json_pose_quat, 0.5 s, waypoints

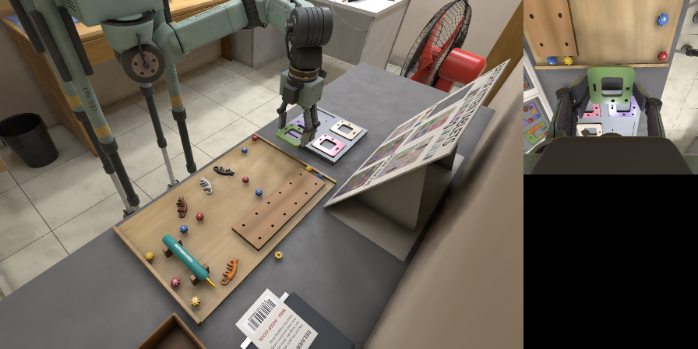R 647 173 76, 0 0 -100, -100 -5 0, 71. Base. Camera 996 -302 520, -48 50 -72, 70 72 3
{"arm": {"position": [0.647, 0.173, 0.076], "rotation": [0.001, 0.724, -0.690, 0.001], "gripper": 0.071}, "base": [0.000, 0.000, 0.000]}

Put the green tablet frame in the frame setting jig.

{"arm": {"position": [0.618, 0.292, 0.057], "rotation": [0.001, 0.729, -0.684, -0.001], "gripper": 0.062}}
